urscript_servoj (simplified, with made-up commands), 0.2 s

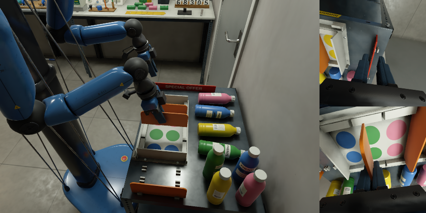R joints -33 -13 118 -11 -89 32, 384 -68 970, 34 -1 -94, 0 100 -1, 8. L joints 4 -32 131 2 -79 -4, 312 225 970, 34 0 -94, 0 100 0, 22. Torso joints 829. Base. Camera 442 -555 1517, -9 71 -70, 99 12 -2
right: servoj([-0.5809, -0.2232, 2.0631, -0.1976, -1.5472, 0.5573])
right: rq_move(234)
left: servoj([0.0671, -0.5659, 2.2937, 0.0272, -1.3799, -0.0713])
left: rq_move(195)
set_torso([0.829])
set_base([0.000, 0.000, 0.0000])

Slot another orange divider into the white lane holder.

right: servoj([-0.6704, -0.1772, 1.9744, -0.2156, -1.5209, 0.6508])
right: rq_move(255)
left: servoj([0.0645, -0.5668, 2.2945, 0.0264, -1.3794, -0.0689])
